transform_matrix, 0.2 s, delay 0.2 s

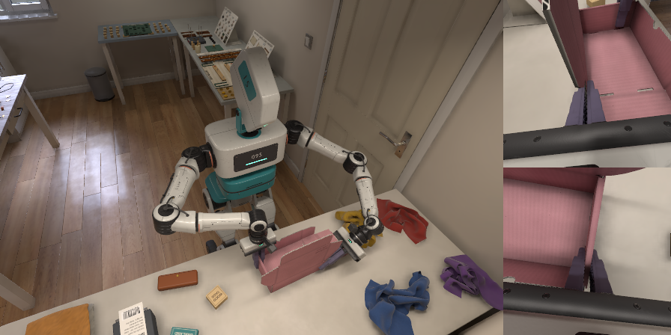R 452 -131 27, 12 0 -99, 0 -100 0, 9. L 567 89 34, 0 -80 -60, -100 0 0, 3. Base. Camera 895 -398 1054, -65 32 -69, 43 90 2
right matrix: 0.992 -0.003 0.124 0.452 -0.003 -1.000 0.000 -0.131 0.124 0.000 -0.992 0.027; gripper: 0.009
left matrix: -0.003 -1.000 -0.002 0.567 -0.600 0.004 -0.800 0.089 0.800 -0.001 -0.600 0.034; gripper: 0.003
base: 0.000 0.000 0.000

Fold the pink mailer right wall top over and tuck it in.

right matrix: 0.994 0.006 0.105 0.450 0.005 -1.000 0.004 -0.132 0.105 -0.003 -0.995 0.009; gripper: 0.007
left matrix: -0.004 -1.000 0.004 0.569 -0.601 0.000 -0.799 0.091 0.799 -0.006 -0.601 0.033; gripper: 0.000
